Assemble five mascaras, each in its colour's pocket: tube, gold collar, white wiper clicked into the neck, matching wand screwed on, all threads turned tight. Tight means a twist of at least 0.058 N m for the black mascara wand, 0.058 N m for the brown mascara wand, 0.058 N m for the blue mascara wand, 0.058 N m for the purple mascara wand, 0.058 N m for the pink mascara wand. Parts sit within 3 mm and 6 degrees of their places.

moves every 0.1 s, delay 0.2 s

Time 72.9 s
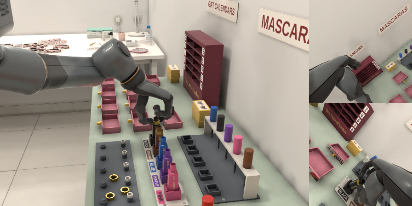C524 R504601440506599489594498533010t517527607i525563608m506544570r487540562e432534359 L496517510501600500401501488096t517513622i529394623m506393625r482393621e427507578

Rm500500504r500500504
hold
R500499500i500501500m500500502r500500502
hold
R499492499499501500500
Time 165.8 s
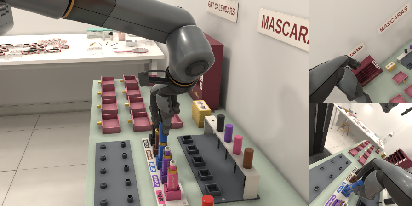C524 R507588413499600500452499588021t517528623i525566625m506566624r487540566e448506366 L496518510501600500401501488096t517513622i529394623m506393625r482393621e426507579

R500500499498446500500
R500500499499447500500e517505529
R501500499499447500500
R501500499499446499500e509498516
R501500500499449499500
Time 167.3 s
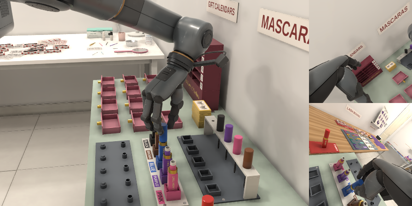C524 R507588413499600500424499435017t517530623i525563625m506564625r487540566e459507384 L496518510501600500401501488096t517513622i529394623m506393625r482393621e427507578

Rt500499500i500499500m500498500
Rt501505499i500498499m500499499
Rt501511497i500496498m500497498r500500497
Rt502515496i500494498m500495498
R500500500500505500500t501513496m500495498r500500497
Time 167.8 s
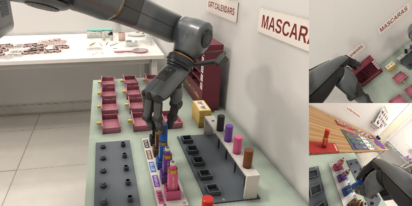C524 R507588413499600500424499435013t517531624i525561625m506561625r487540566e459507384 L496518510501600500401501488096t517513622i529394623m506393625r482393621e427507578

R500500499500515500500t501513496i499492498m500494498r500500497
R500501499500528500500r500500497
R500501499500541500500r500500497
R499501500500549500500e496502494
R499501499500552500500r500501497
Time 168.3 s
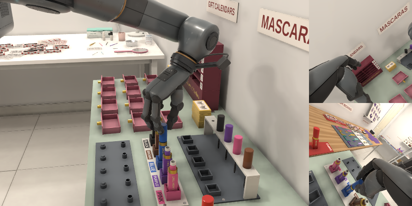C524 R507588413499600500408499461010t516533623i525560625m506560624r487540561e459510384 L496518510501600500401501488096t517513622i529394623m506393625r482393621e427507578

R499501499500552500500
R499501499500552500500e485496473
R499501500500553500500r500501498
R499501500500553500500
R499501500500552500500e473487464
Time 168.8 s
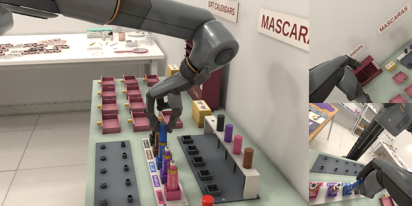C524 R507588413499600499416499555010t516533623i525560625m506560625r487541558e452508372 L496518510501600500401501488096t517513622i529394623m506393625r482393621e426507579

R499501500500552499500
R499501500500553499500
R498501500500553499500e469479474
R499501500500548499500
R499501500500537499500
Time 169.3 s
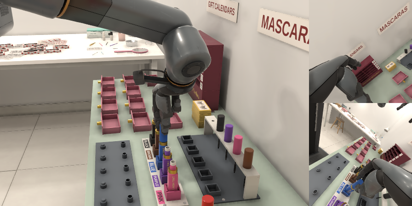C524 R507589413498600499501501600010t516533623i525560625m506560625r486542556e436500356 L496518510501600500401501488096t517513622i529394623m506393625r482393621e426507579

R499501501501527499500e489484495
R500501501501524500500
R500501500500523500500
R499501501500522500500e494492498
R498501502500521500500
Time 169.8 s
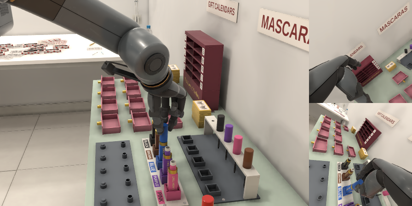C524 R507589413498600499559502581010t516533623i525560625m506560625r486542556e430492353 L496518510501600500401501488096t517513622i529394623m506393625r482393621e426507579

R499501502500520500500
R499501500500521500500
R500501500500521500500
R500501500499529500500
R501501500499540500500
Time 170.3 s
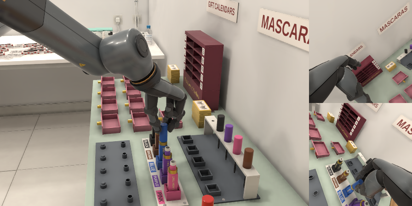C524 R507589413498600500585502552010t516533623i525560625m506560625r486542556e426495350 L496518510501600500401501488096t517513622i529394623m506393625r482393621e426507579

R501501501499548500500e514514507
R501501501499552500500
R501501501499553500500t503512496i499492497r500501500
R501501500499553500500e533517522
R500501500499554500500
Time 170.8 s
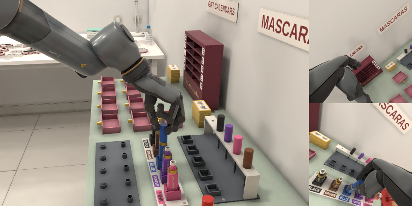C524 R507589414499600500597502474010t516533623i525560625m506560624r486542556e434503354 L496518510501600500401501488096t517513622i529394623m506393625r482393621e426507579

R500501500499553501500
R500501500498549501500e526515528
R499501500498542501500
R499500501499529501500
R499501500500514502500
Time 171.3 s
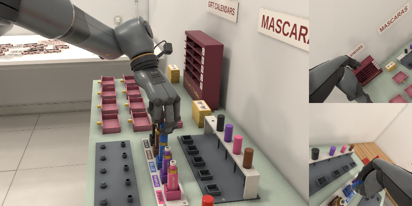C524 R508589414500600500535500407010t517533623i525560625m506560624r486543556e448511368 L496518510501600500401501488096t517513622i529394623m506393625r482393621e426507579

hold
hold
hold
hold
R500500501499503500500t501507498i500496499m500498499
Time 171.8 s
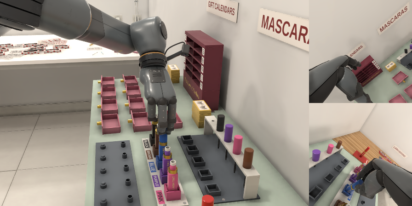C524 R507589414499600500517500401010t517533623i525560625m506560624r486543556e450513370 L496518510501600500401501488096t517513622i529394623m506393625r482393621e426507579

R500499500499505499500t499500500i500499500m500499500
Rt500499500i500501500m500501500
R500500500500498500500t500499500i500502500m500502500
R500500501500489500500t501498500i500503500m500503500
R500500500501479500500t500498500i500503500m500503500
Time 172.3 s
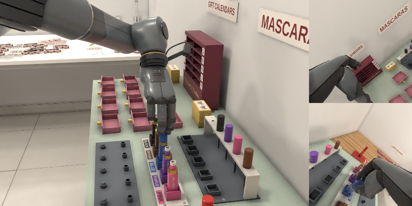C524 R507589414499600499513499401013t517531624i525561625m506561625r486543556e450513370 L496518510501600500401501488096t517513622i529394623m506393625r482393621e426507579

R499500499501465500500t500497500i500503500m500503500e485486480
R499500500500454500500i500503500r500498504
R499499500500448500500t500499500m500502500r500497506
R498500500501447500500r500498507
R498500500501447500500r500500506e468480475
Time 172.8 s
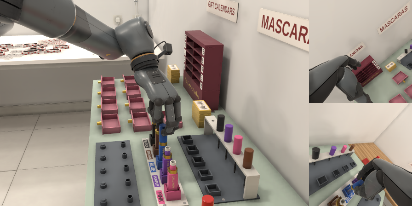C524 R508589414499600499567500425021t517528624i525565625m506565624r487542558e441507360 L496518510501600500401501488096t517513622i529394623m506393625r482393621e426507579

R499500500501446500500r500500504
R499499500501447500500
R498500499501449500500
R500499499501458500500r500500501e492485497
R501499499502468500500
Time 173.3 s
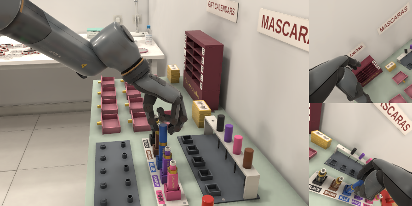C524 R507589414498600498599502515022t517528624i525566625m506566624r487540566e427498350 L496518510501600500401501488096t517513622i529394623m506393625r482393621e426507579

R501499500502473500500
R500500500501474500500
R500500499500477499500e512479512
R500500499500480499500e511485511
R501499499499482500500
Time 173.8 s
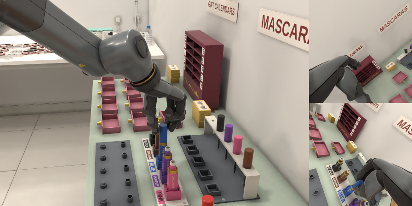C524 R507589413499600500574501567022t517528624i525566625m506566624r487540567e430489353 L496518510501600500401501488096t517513622i529394623m506393625r482393621e426507579

R499499501499481501500e504509500
R498500500499481501500
R499501499500478500500e503519498
R500500499500468500500
R500500499500458500500
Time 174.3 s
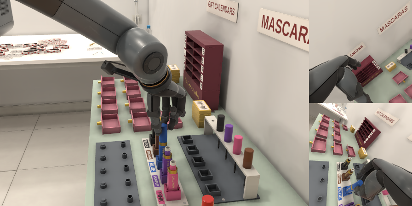C524 R507589413499600499546502589022t517528624i525566625m506566624r487540567e432493354 L496518510501600500401501488096t517513622i529394623m506393625r482393621e426507579

R501499501500451500500
R501500500500448501500
R501500500499447501500
R500500500499447500500
R500500499499447500500e527511535
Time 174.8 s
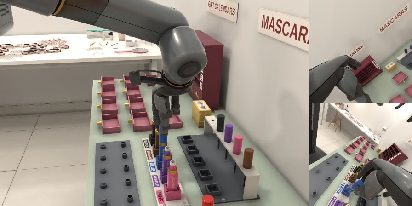C524 R507589413499600500465500594022t517528624i525566625m506566624r487540567e445506364 L496518510501600500401501488096t517513622i529394623m506393625r482393621e426507579

R501500499499447500500e527504538
R502500500499446500500
R502500499498447500500e516501529
R501500499498447499500
R501499499499448499500e507494514
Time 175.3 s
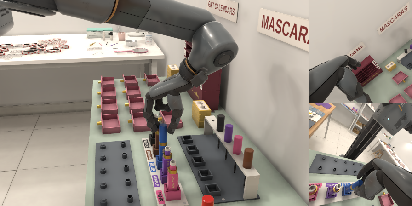C524 R507589413499600501402499522022t517528624i525566625m506566624r487540567e457509381 L496518510501600500401501488096t517513622i529394623m506393625r482393621e426507579

R501499499499453499500
R501499500499462499500
R501500500499477500500
hold
hold
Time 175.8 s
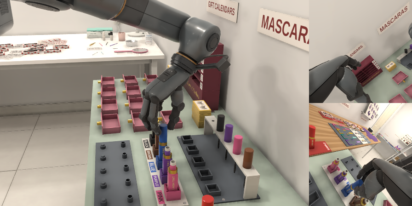C524 R507588413499600500418499443022t517528624i525566625m506566624r487540567e459507384 L496518510501600500401501488096t517513622i529394623m506393625r482393621e426507579

R500500500
Rt500503500i500496500m500498500
Rt500505500i499494500m500495500
Rt500505500i499494500
Rt500505500i499493500m500495500
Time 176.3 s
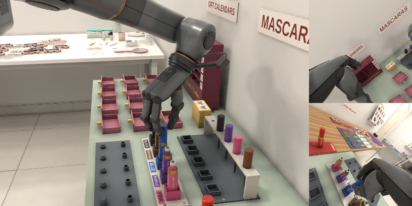C524 R507588413499600500419499441017t517530624i525563625m506564625r487540567e459507384 L496518510501600500401501488096t517513622i529394623m506393625r482393621e426507579

Rt500500499i500498499m500495500
Rt500503499i500496499m500499500
Rt501512497i499493498m500497498r500500498
Rt502520494i499490497m500494497r500500497
R500500500500501500500t502517495i499492497m500494497
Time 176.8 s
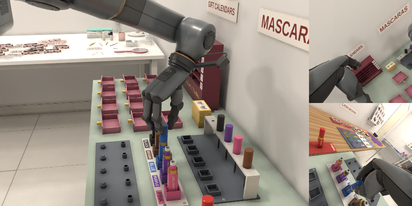C524 R507588413499600500419499441012t516531624i525559625m506560625r487540566e459507384 L496518510501600500401501488096t517513622i529394623m506393625r482393621e426507579

R500500500500510499500t502515495r500500497
R500501500500522499500r500500497
R500501499499537500500i499491497e500502501
R499501499500548500500t503515495i499490497r500500497
R499501500500553500500t503517494i499489496m500493497
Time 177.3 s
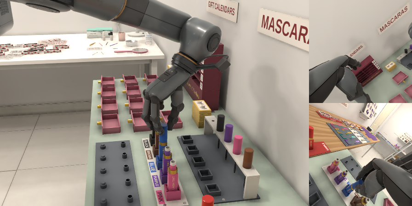C524 R507589413499600499405499470010t516533623i525559625m506560624r487541561e459508384 L496518510501600500401501488096t517513622i529394623m506393625r482393621e426507579

R499501499500554500500t503519493m500492496r500501497
R499501499500554500500t503520493i499488495e484496472
R499500499500554500500m500492496r500501498
R499500500500554500500r500501498e476488464
R499500500500554499500
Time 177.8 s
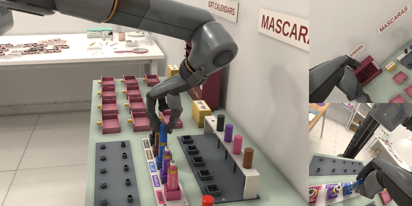C524 R507589413499600498423500564010t517533623i525559625m506559624r487542558e452508373 L496518510501600500401501488096t517513622i529394623m506393625r482393621e426507579

R499500500500555499500
R498501500501554499500e467481469
R498501500501550499500
R499501500500546499500
R499501501500539499500e483478491
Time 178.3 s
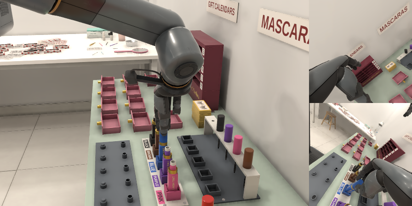C524 R507589413498600499513502599010t517533623i525559625m506559624r486542556e437499356 L496517510501600500401501488096t517513622i529394623m506393625r482393621e426507579

R499500502501529499500
R499501501501522499500
R500501500500520500500t503518494i499489497m500493498r500501500
R499500501500520500500t503519493i499489496m500493497
R499501502501520500500t503520493i499488496m500492497
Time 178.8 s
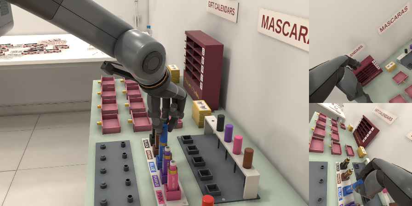C524 R507589413498600499563502578010t517533623i525559625m506559624r486543556e431490354 L496518510501600500401501488096t517513622i529394623m506393625r482393621e426507579

R499501502501523500500m500492496
R499501500500527500500e488521489
R500501499499529500500e490525491
R501500499499533500500
R501500500499542500500
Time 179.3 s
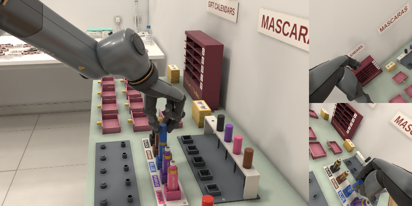C524 R507589413498600499591502542010t517533623i525559625m506559624r486543556e426498349 L496518510501600500401501488096t517513622i529394623m506393625r482393621e426507579

R502500501499548499500
R501500501500546499500
R501500500500539500500
R500500500499529500500
R500500500498520500500
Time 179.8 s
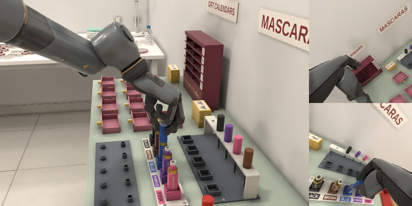C524 R507589414499600501594501467010t514533623i525558625m506560624r486543556e432507353 L496518510501600500401501488096t517513622i529394623m506393625r482393621e426507579

R500500499499510500500t507520493i499490496m500490496
hold
hold
Rt509520493
hold
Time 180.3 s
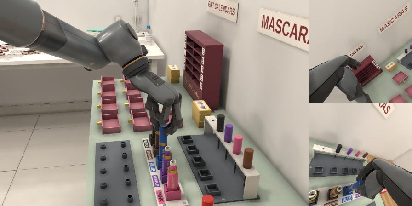C524 R507589414500600500587500450009t513533623i524558624m506561624r486543556e435510355 L496518510501600500401501488096t517513622i529394623m506393625r482393621e426507579

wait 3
Rt508520493
Rt504510497i500496498m500495498
R500499500t499500500i500501500m500501500
Rt500499500
Rt500499500i500502500m500501500
Rt501498500i500502500m500502500
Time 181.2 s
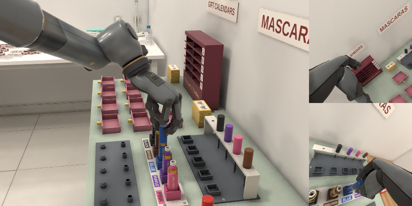C524 R507589414499600500587500450012t514532623i525559624m506562624r486543556e435510355 L496518510501600500401501488096t517513622i529394623m506393625r482393621e426507579

Rt500497500i500504500m500503500
Rt501494500i501510500m500507500r500498504
Rt502495500i501508500m500505500r500499505
Rm500503500r500499505
Rt502499500i500501500r500499505
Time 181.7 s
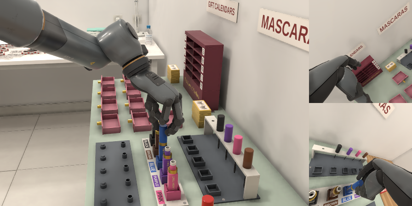C524 R507589414499600500587500450023t514527623i525566624m506567624r487542558e435510355 L496518510501600500401501488096t517513622i529394623m506393625r482393621e427507579

Rr500499505
R500499500r500499504
R500493500500496500500
R500483500500489500500
R502472500500484500500
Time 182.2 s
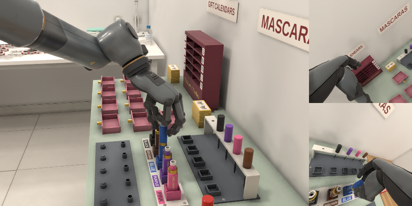C524 R507589414499600500587500451027t517525623i526569624m506569625r487541566e435509355 L496518510501600500401501488096t517513622i529394623m506393625r482393621e426507579

R504465501500482500500
R507461501500482500500
R510461502500482500500
R514463503500482500500
R519465503500482500500
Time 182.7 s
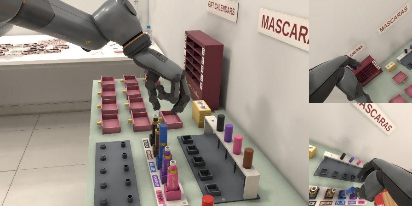C524 R510572414499600499598500479027t517525623i525569624m506569625r487540566e428498351 L496518510501600500401501488096t517513622i529394623m506393625r482393621e426507579

R525470503501483500500
R530475505501483500500e510491507
R533484506500483500500e517496511
R537494506500482500500
R537506506500482500500
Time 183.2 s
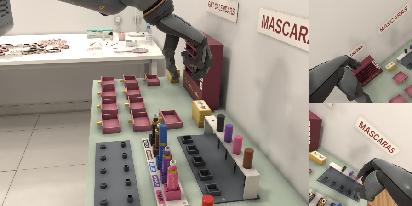C524 R523555416499600500599501512027t517525623i525569624m506569625r487540566e431493353 L496517510501600500401501488096t517513622i529394623m506393625r482393621e426507579

R534516505500482499500
R528525504500483499500
R523531503500483499500
R518535502499482500500
R514537502499482500500
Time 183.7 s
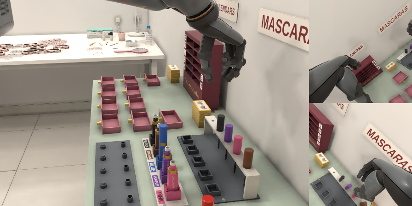C524 R540563419498600500590501544027t517525623i525569624m506569625r487540566e443501362 L496518510501600500401501488096t517513622i529394623m506393625r482393621e426507579

R509538502500482499500
R506536501500482499500
R503530499500483499500
R501523499500483500500
R500514500500487500500
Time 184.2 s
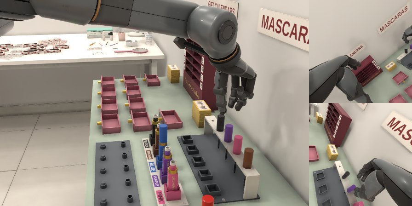C524 R546583420498600500570501571027t517525623i525569624m506569625r487540566e450513370 L496518510501600500401501488096t517513622i529394623m506393625r482393621e426507579

R500505501
hold
hold
hold
R500501499500499500500
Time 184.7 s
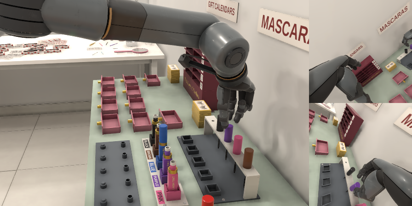C524 R546588420498600500559501581027t517525623i525569624m506569625r487540566e452516373 L496518510501600500401501488096t517513622i529394623m506393625r482393621e426507579

R500506499
R500511500
R500512500
R500510500
hold
